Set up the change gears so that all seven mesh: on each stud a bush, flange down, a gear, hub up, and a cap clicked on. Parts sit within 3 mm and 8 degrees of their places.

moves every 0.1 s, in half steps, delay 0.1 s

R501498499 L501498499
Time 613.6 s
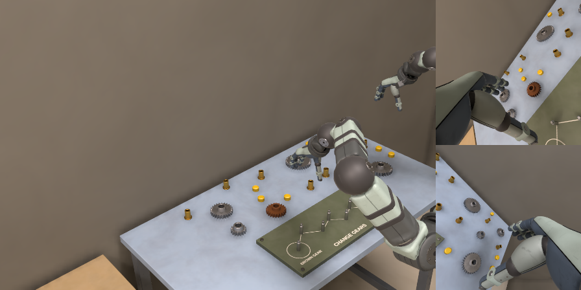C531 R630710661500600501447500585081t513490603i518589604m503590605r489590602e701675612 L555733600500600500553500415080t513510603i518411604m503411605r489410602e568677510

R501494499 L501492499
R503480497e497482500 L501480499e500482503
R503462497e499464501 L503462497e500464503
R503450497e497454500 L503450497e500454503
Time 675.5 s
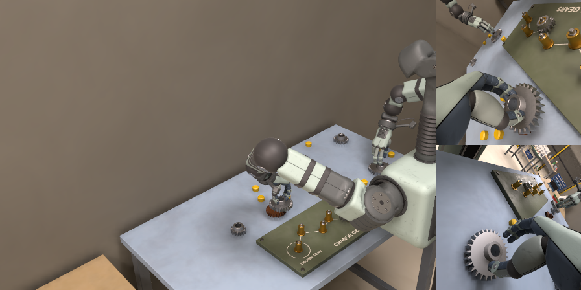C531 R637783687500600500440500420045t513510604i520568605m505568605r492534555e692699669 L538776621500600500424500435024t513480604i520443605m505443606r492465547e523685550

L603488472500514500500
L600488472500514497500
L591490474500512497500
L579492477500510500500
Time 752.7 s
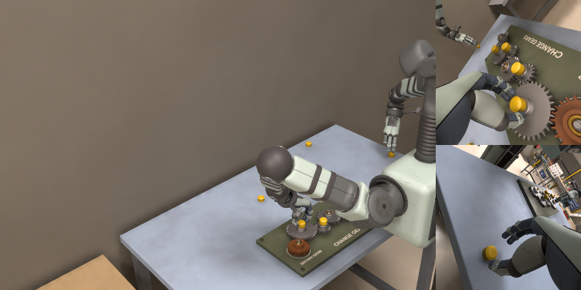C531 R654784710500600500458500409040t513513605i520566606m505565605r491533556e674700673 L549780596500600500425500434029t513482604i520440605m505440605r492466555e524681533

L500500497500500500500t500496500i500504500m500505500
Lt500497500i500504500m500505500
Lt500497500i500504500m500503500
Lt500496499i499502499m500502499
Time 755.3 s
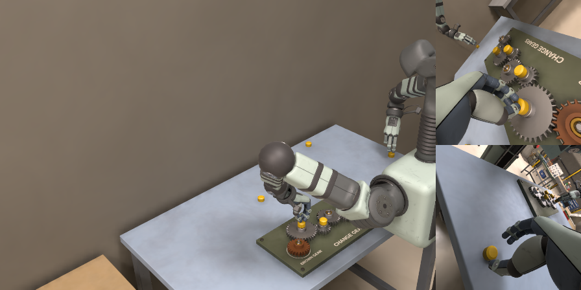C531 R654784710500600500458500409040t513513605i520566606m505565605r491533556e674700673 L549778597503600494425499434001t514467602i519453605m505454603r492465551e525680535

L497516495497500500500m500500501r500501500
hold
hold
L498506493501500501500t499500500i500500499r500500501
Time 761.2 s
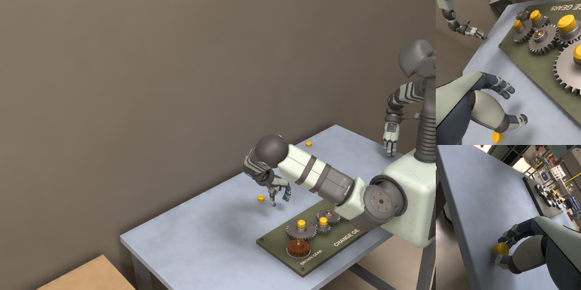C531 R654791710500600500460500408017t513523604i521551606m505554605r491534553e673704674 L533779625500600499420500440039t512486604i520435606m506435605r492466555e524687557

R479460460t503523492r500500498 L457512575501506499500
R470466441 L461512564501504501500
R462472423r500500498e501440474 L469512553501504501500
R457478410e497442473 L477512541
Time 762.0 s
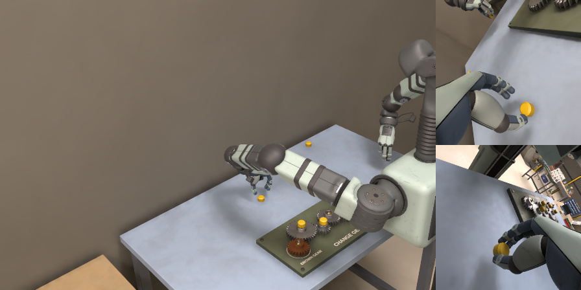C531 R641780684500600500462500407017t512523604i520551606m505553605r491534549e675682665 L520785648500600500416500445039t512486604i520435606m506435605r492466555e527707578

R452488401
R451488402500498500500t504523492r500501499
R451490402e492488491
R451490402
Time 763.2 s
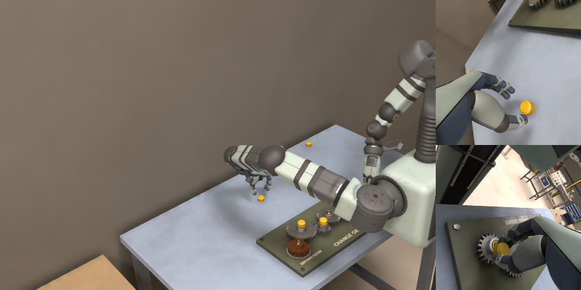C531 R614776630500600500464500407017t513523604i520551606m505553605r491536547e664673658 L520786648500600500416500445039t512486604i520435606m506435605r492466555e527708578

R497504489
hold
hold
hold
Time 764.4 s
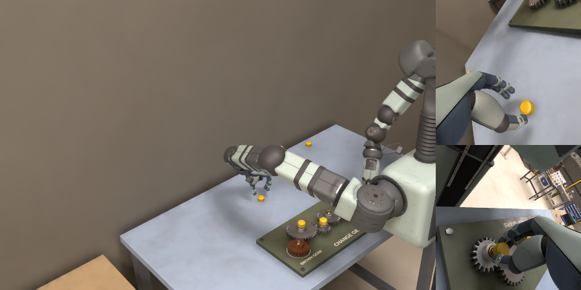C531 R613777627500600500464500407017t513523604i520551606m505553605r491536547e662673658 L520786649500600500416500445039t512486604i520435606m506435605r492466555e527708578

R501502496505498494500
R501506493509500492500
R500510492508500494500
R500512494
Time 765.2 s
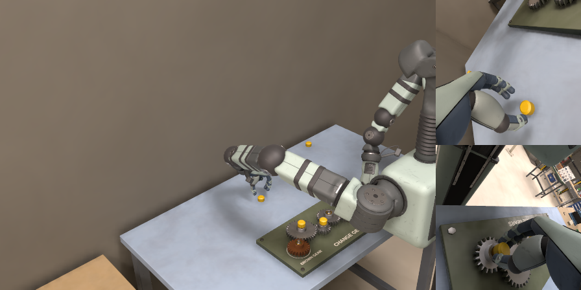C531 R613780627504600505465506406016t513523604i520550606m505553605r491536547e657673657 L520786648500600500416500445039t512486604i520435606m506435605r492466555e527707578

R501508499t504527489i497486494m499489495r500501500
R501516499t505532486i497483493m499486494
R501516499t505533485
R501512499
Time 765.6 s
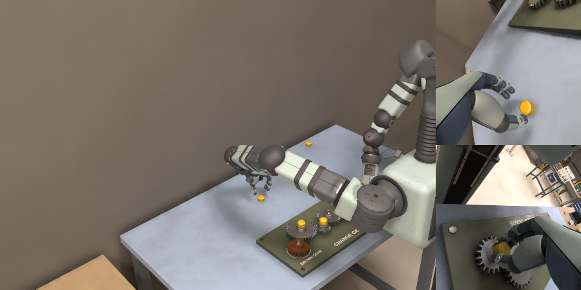C531 R613781626504600505465506406015t514523604i520550605m504552604r491536547e656674658 L520785648500600500416500445039t512486604i520435606m506435605r492466555e527707578

R501512499t503533485m500488495 L501500499
hold
R501508501
R501504501
Rt502533485i496484493m501488494
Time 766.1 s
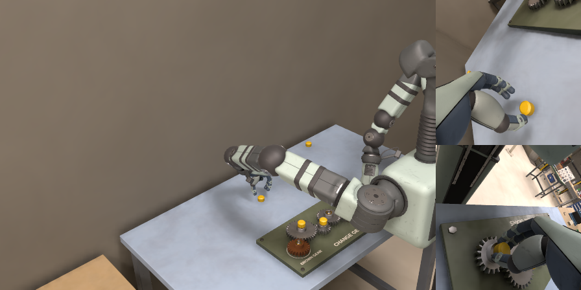C531 R613781626504600505465506406014t515523604i521549605m504551604r491537547e656674658 L520786648500600500416500445039t512486604i520435606m506435605r492466555e527708578

hold
hold
R503504500
R504502498
R504500498
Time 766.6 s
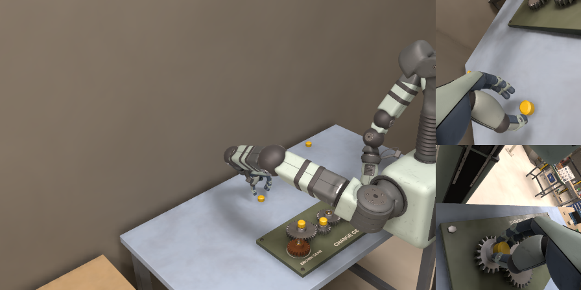C531 R613781627504600505465506407014t515523604i524548605m506552604r491537547e656674658 L520786648500600500416500445039t512486604i520435606m506435605r492466555e527708578

R503496500
R501496499t503532485m499486493
R501496499
hold
hold
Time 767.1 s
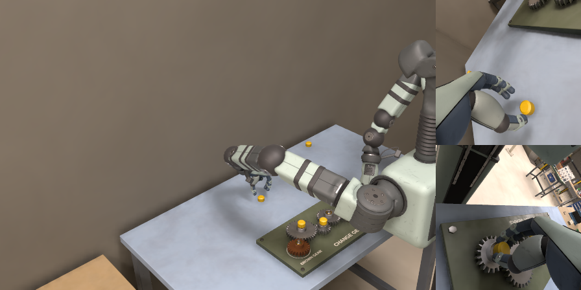C531 R613781627504600505465506407014t514524604i524548605m506553604r491537547e656674658 L520786649500600500416500445039t512486604i520435606m506435605r492466555e527708578

R503498497t502517495i495492497m498492497 L503516497t500497500i500504500m500504500
Rt500499500i500499500m500499500 L503534497t500495500i500506500m500505500
Ri501500500m500501500 L503538497i500506500m500505500
R501496499i501500500 L501528499t500496500i500506500m500505500
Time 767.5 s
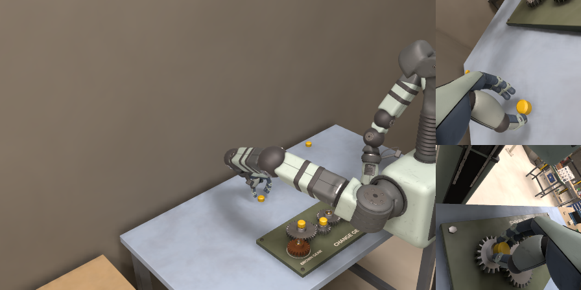C531 R613781627504600505465506407016t514522605i523549605m506553605r491537547e656674658 L520789648500600500416500445034t513484604i520438606m506437605r492466555e527710578

R501488499t500501500i500501500m500501500 L503516497t500496500i500506500m500505500
R503478500500502500500i500501500m500501500 L503506497t500496500i500506500m500505500
R499470507500508500500t500497499i500505499m500505499 L503500497t500496500i500507500m500505500
R495468517501516501500t500494499i499512499m500510500r500499504 L501500499500502500500t500496500i500507500m500505500
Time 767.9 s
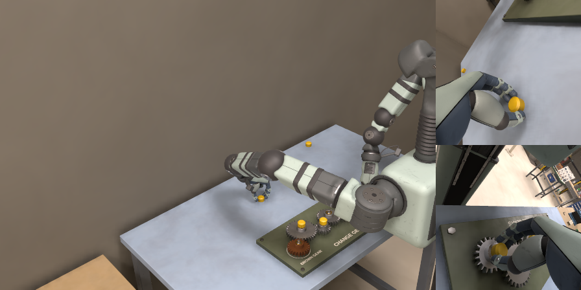C531 R613779627504600505465506407020t514520605i525550606m506555605r491537547e658672657 L520793648500600500416500445023t513480604i520445606m506443605r492466555e527713579

R489474536501524501500t499491500i499514500m499512501 Lt500501500i499501499m500506500
R486482552501530501500t499494500i497511500m499507500r500499504 L503500500500504500500t501494499i499504499m500502499
R482490565500534503500t499497500i497505500m499502500r500499504 Lt502485496i498507497m499505497r500500498
R479496572500538503500i497502500r500499504 L503498497500502500500t502477493i498510497m499507496
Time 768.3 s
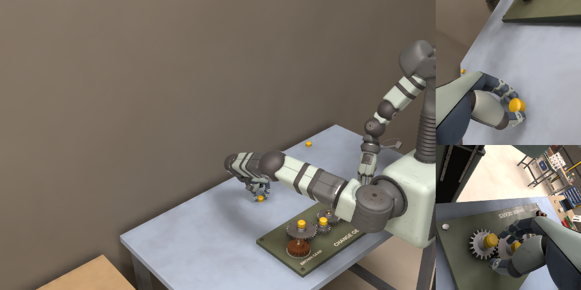C531 R611773634504600505450506414039t513513604i524563605m506566605r491535551e665670656 L520794648500600500415500447020t512481605i520448606m506447606r492466555e528714580

R477500574501540501500 L501490496t501482495i499509497m499506497r500500497
R477504571501538501500r500499502e514524520 L501478496i499510497m500507497
R477504571501538501500t500501500i499500500 L505466486500502500500r500500498
R479506572500538503500 L510460471r500500498
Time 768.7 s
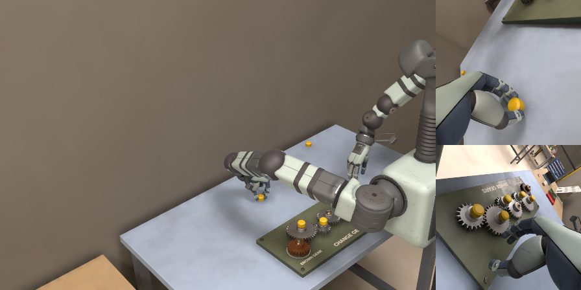C531 R606773649504600504428505431040t513513604i521565605m505565605r491534555e669674659 L520792648500600500415500447017t512478604i521448606m505447605r492466552e527712579

R479506572502538504500 L517460451500502500500
R479506572503540503500 L523464429500504500500t503483495r500500498
R477504571501540501500 L530470409t503482495r500500498e484434434
R477506571501538501500 L533476398500504500500t503480494i497511496m499508497e484438424
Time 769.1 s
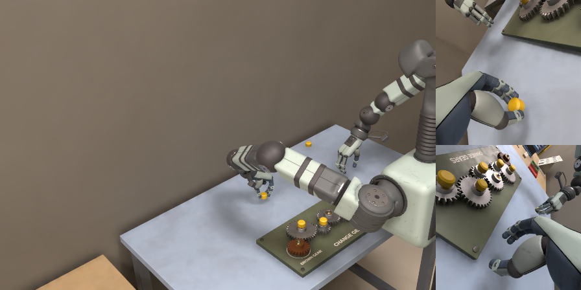C531 R600775665503600503412504454039t513514604i520565605m505565605r492534555e671678662 L523784639500600500414500449017t512478604i521449606m505447605r492466550e525699572

R477506571501538501500 L535482392500506500500t503478492m499509496r500499498
R479506572500540503500 L535486389500506500500t504477492i497513495m500510496
R477506574500540503500 L538488389499506499500
R479504572501538501500 L538486389m500510496r500499499
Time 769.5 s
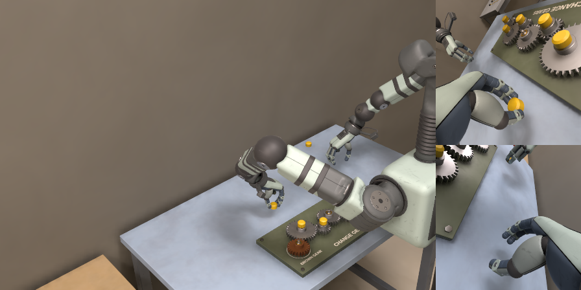C531 R595776680503600502402503480039t513514604i520565605m505565605r492534555e669682665 L530780618500600501412500452017t512477604i520448606m505447605r492466548e524686555

R477504571501538501500 L536488390499504499500
R477504571501538501500 L535488392500506500500
R479506572501538501500 L533490400
R477506574500540503500 L529492413499504499500
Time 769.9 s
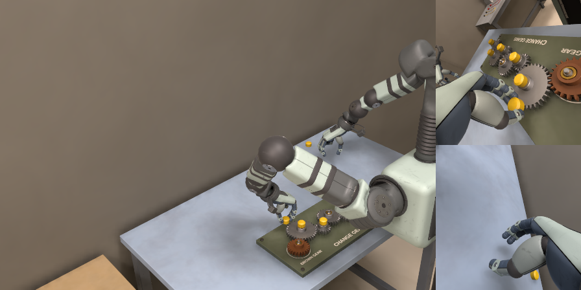C531 R590777695502600501400502508039t513514604i520565605m505565605r492534555e664686667 L538778595500600501411500455017t512478604i520448606m505447605r492465547e526678538

R477506574500540503500 L524496428499504499500e513488450
R477506574501540501500 L519498442e511494461
R479506572501538501500 L515502460e507496477
R479506572501538501500 L510504474499502501500e502498491
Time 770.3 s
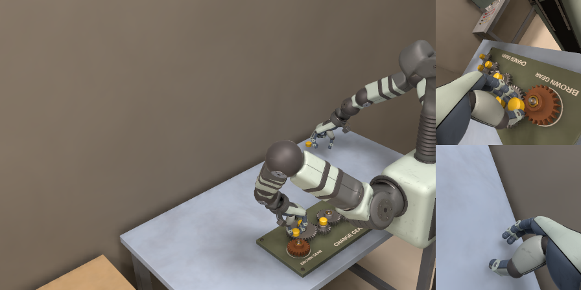C531 R585779711501600500407501536039t513514604i520565605m505565605r492534555e657692669 L544777580500600501410501457017t513478604i520448606m505447605r492465547e530674527

R480508571501538501500 L505504486
R478508569501538501500
R481508563500534500500
R483508555500530500500
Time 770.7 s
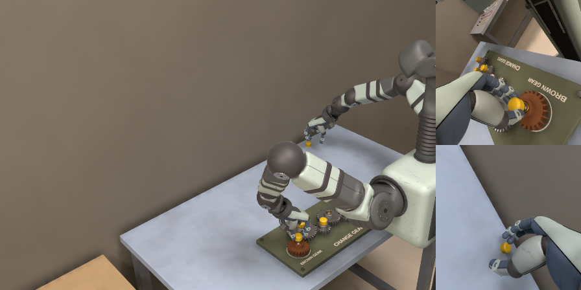C531 R580780726501600500420500560039t513514604i520565605m505565605r492534555e647699670 L545778576500600500410500457017t513478604i520448606m505447605r492465547e530674525

R488510543501526501500 Lt502477492m500509496r500499500
R491512535501520501500
R496510523501514501500
R498510511501510501500
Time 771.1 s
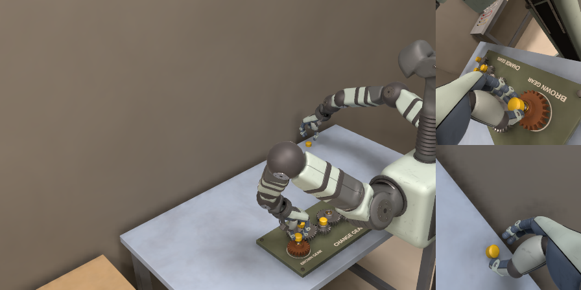C531 R576783736500600500433500574039t513514604i520565605m505565605r492534555e638709669 L545778576500600500409500457017t512478604i520449606m505447605r492464547e530674525

Lt502484495i499510497m499506498
hold
R504498498500500500500
hold
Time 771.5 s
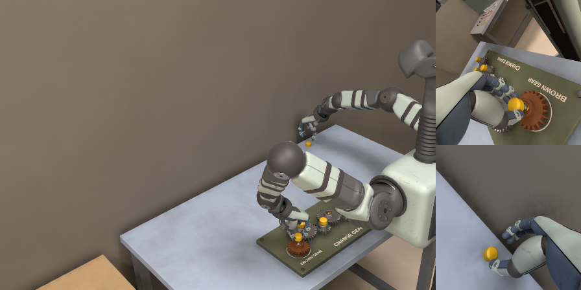C531 R575784738500600500437500577039t513514604i520565605m505565605r492534555e636712668 L545778576500600500409500457017t511478604i521449606m505447605r492464547e530674525

hold
hold
Lt503483495m500507497
hold
Lt503482495i497511496m500508497
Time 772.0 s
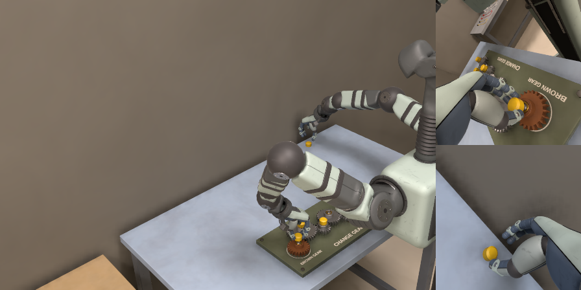C531 R576784738500600500437500577039t513514604i520565605m505565605r492534555e636712668 L545778576500600500409500457017t512478604i521449606m505447605r492464547e530674525

hold
Lt503481494
Lt503480494
Li498512496
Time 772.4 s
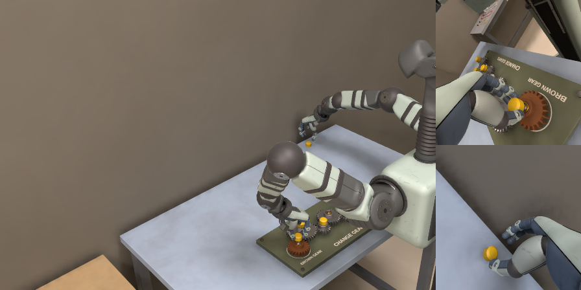C531 R576784738500600500437500577039t513514604i520565605m505565605r492534555e636712668 L545778576500600500409500457017t512478604i520449606m505447605r492464547e530674525

L503500500496500499500
L504504501486500498500
L506510503484500497500t503479493m500508496
R504500498 L504512501
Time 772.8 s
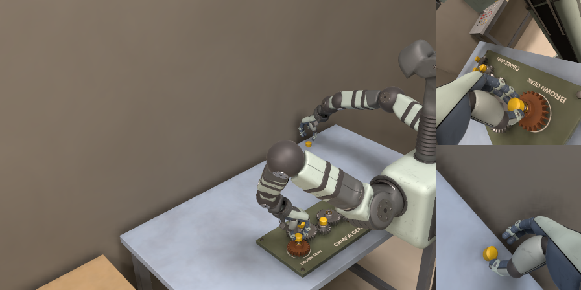C531 R576784738500600500437500577039t513514604i520565605m505565605r492534555e636712668 L545778576501600496409499458017t512478604i520449606m505447605r492464547e530674528

L503510500497500500500
Lt503478493i497513495m500509497
Lt504477492
L501498499
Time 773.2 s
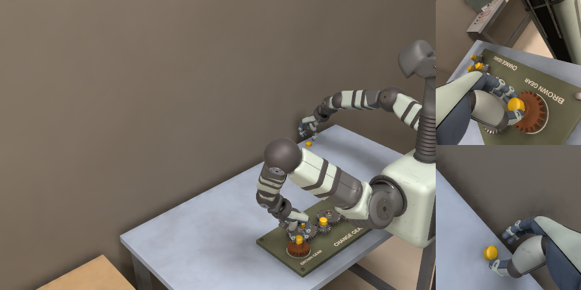C531 R576784738500600500437500577039t513514604i520565605m505565605r492534555e636711668 L545780576502600491409498458017t512478604i520449606m505447605r492464547e529674531

Lm500509496
L501502499t504469487i497517493m500513494
L501510499t505468486i497518492m499514493
L501514499t505467485m499514493
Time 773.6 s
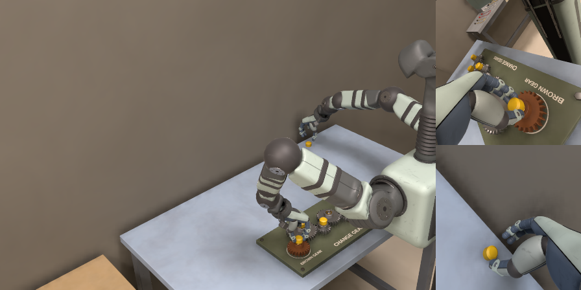C531 R576784738500600500437500577039t513514604i520565605m505565605r492534555e636711668 L545780576502600491409498458017t512478604i519449606m505447605r492464547e529675531

L501512499t504474490i499515494m500511495
L500512500t504473490
Lt504470487i499517493m500511495
L501508499t504467485i497518493m499512495
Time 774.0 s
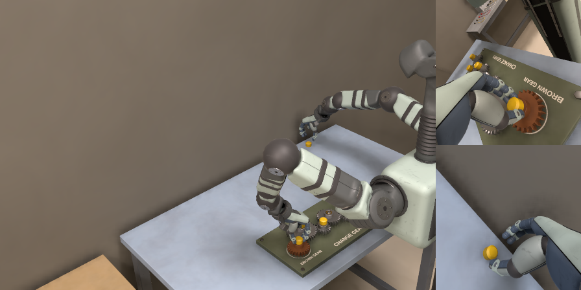C531 R576784738500600500437500577039t513514604i520565605m505565605r492534555e636712668 L545782577502600492409498458016t513478604i520449605m505448604r492464547e528675532

L501504496
L503500497
Li498519492m500513494
hold
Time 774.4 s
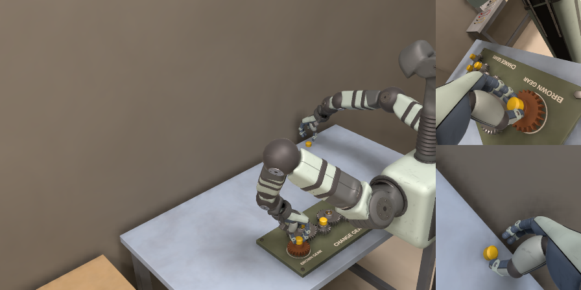C531 R576784738500600500437500577039t513514604i520565605m505565605r492534555e636712668 L545782576502600491409498458016t512477604i518448606m504448605r492464547e528675532

hold
L501498499
L501494499
Lt502471488i501518493m500512495
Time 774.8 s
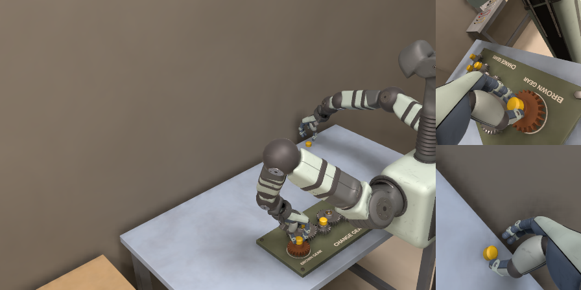C531 R576784738500600500437500577039t513514604i520565605m505565605r492534555e636712668 L545781576502600492409498458016t512477604i516448606m505448605r492464547e528675532

R503498497 Lt501475491i502516494m500510496
Lt501472489i501518493m500511495
Lt502469486i499518492m499513493
R503502497t500501500i500499500m500499500 Lt501475490i498514494m499511495
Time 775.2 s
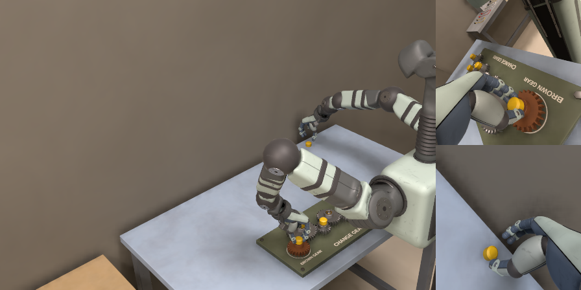C531 R576784738500600500437500577039t513514604i520565605m505565605r492534555e636711668 L545781576502600491410498457016t512477604i520448606m505447605r492464547e528675531

R504516498t500504500i500495500m500495500 L503498500t501491498i498504499m500504499
R506532500 Lt501501500i499498500m501500500
R506536500t500504500i500496500m500496500 Lm501499500
R504528498t500504500i500496500m500496500 L503496500t501501500i499499500m500499500
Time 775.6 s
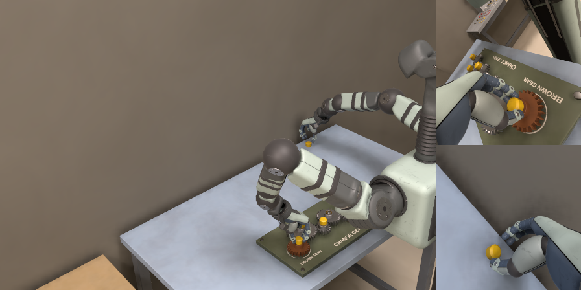C531 R576788738500600500437500577033t513516604i520562605m505562605r492534555e636714669 L545781576502600491409498458018t511478604i521448606m505447606r492464547e528675532

R503514497i500496500m500496500 L503488497i499499500m500499500
R503506497t500503500i500496500m500496500 L501478496500498500500t500502500i499497500m500497500
Rt499503500i500496500m500496500 L494468492501492501500t500505500i499491500m500493500r500501502
R503500497500498500500t499503500i500496500m500496500 L485462487501486501500t500507500i500489500m500490500r500501504
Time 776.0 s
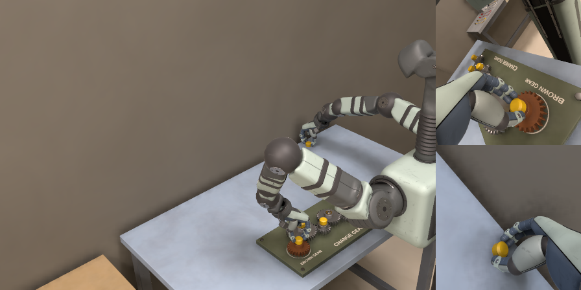C531 R576792738500600500437500577025t513520604i520557605m505557605r492534555e635717669 L545779576502600491410498457022t512480604i520446606m505445606r492464547e529674530

Rt500504500i500496500m500496500 L466462475501478501500t500509500i500489500m500489500r500501504
R503498497500496500500t500499500i500495500m500501500 L448464462503472503500t501510500i500490499m500490499r500501505
Rt501505499i500499499m500498499 L435470453503468503500t501511500i500490499m500490499r500501504e533480454
R504496498500498500500t501514496i499495498m500494497r500500498 L428474449503464503500t500511500i500489500m500489500r500501504e540466498
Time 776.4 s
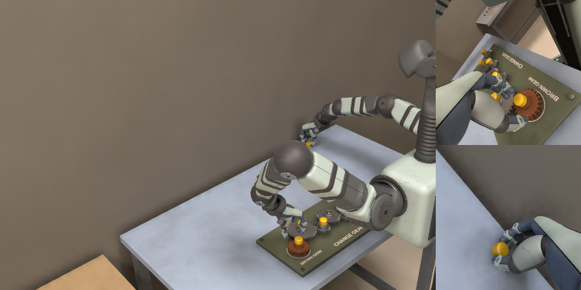C531 R576792738500600500435500576021t512521605i520554605m505555605r492534555e635717669 L538771572501600493417497444043t512489604i520433606m505433606r492465551e535671518

R504490498t502518495i499495498m500493497 L422478446503462503500t500511500i500489500m500489500e534466519
R504480498500498500500t501515496i499494498r500500497 L422480446503462503500t500511500i500489500m500488500e519480515
R502470483500494500500i499493498m500493498 L423482445503464503500t500511499i500491500m500489500e504494504
R501466463500490500500t501514496r500500498 L425482446504464501500i500493500m500491500e497502497
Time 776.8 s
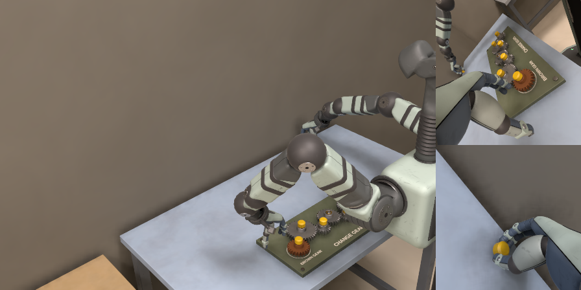C531 R576790738500600500434500575018t513523604i520554605m505554604r492534553e636716669 L522767561501600496435498424070t513503605i520420605m505420605r492466555e542664518

R500468441501486501500t501515496m499492498r500500498 L432484450504468501500i500495499e491508495
R501474421500482500500 L442488456504472501500e488512495
R500480404500478500500t501516495i499492498m499492497r500500498e541442499 L453490466501476501500e487512496
R501484394500474500500r500500498 L462492474501482501500e487510499
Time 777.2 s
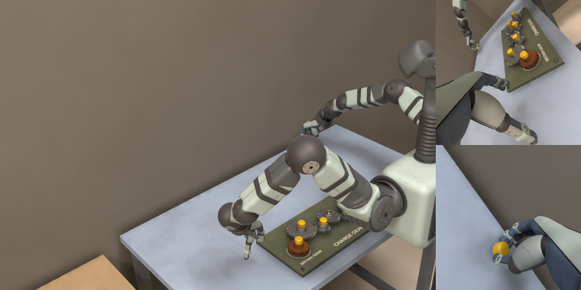C531 R576784727500600500427500569018t513523604i520553605m505554605r492534551e642703669 L508763550501600499454500411080t512510603i520412605m505411605r492466555e541665517

R499488387499474501500t501518494m500491496r500501498 L473492482501486501500e489508501
R501490385497474500500t502520493i498491497m500490496r500501498 L484494488501492501500e493506502
R499490384497474500500t502521493i498490497 L493496493500496500500
R499488384500474500500r500501499
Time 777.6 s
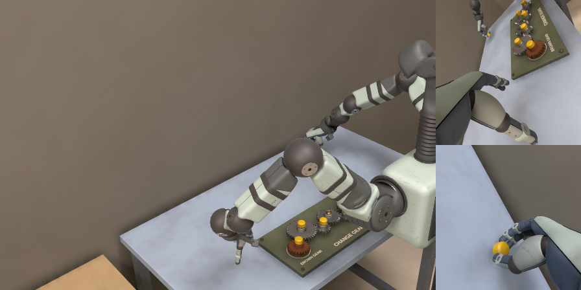C531 R576782704500600500416500554017t513524604i520553605m505554605r492535548e650692668 L501762546500600500464500407080t512510603i520411604m505411605r492466555e539667516

R499490384500474500500r500501499
R501490385499472499500
R501490385497472500500
R501490385499474501500
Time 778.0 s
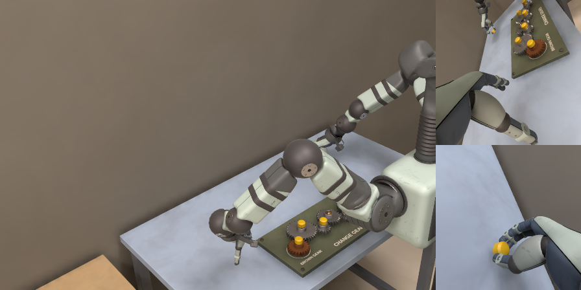C531 R576780680500600501407500537017t513524604i520553605m505554605r491536547e652685665 L501762545501600500464500407080t512510603i520411604m505411605r492466555e539667516

R499490384500474500500
R499490384500474500500
R499490384499474499500
R499490387497474500500
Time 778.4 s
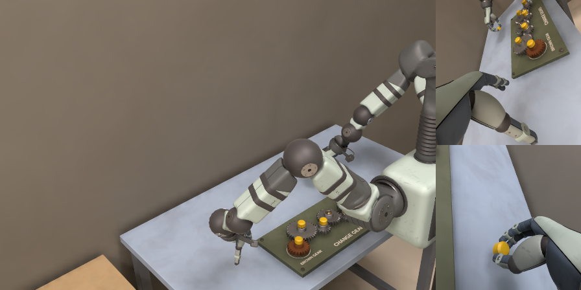C531 R575778656500600501402500518017t513524604i520553605m505554605r491536547e649680661 L501762545501600500464500407080t512510603i520411604m505411605r492466555e539667516

R499490387499474501500e466488478
R501492388500474500500e463488475
R501492397500476500500
R501494409500480500500
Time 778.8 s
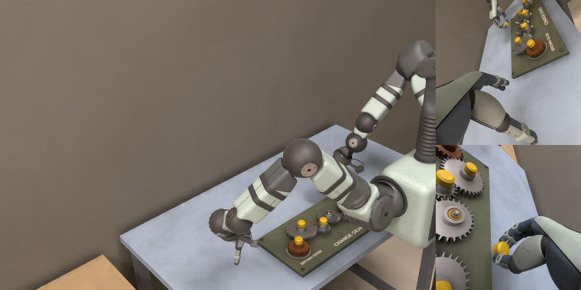C531 R575776632500600500400500500017t513524604i520553605m505554605r491536547e642676655 L501762545501600500464500407080t512510603i520411604m505411605r492466555e539667516

R501496423497484500500
R502500440497486500500
R502504459500490500500
R501506474500494500500
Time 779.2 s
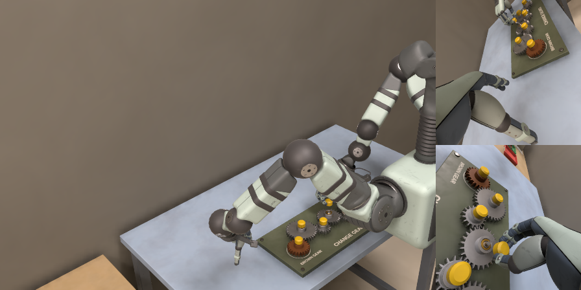C531 R575776615500600500401500487017t513524604i520553605m505554605r491536547e635674649 L501762545501600500464500407080t512510603i520411604m505411605r492466555e539667517

R502504486
hold
hold
hold
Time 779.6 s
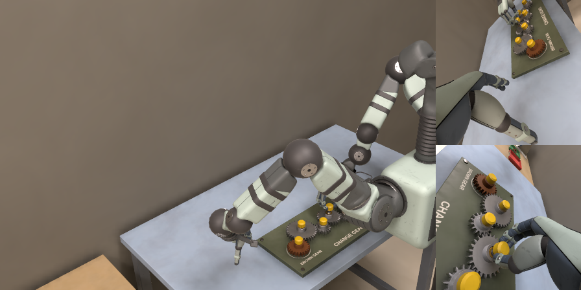C531 R575777612500600500401500484017t513524604i520553605m505554605r491536547e633675648 L501762545501600500464500407080t512510603i520411604m505411605r492466555e539667517

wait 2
R501498501 L504498501
hold
R503500503
hold
Rt501520493r500501500
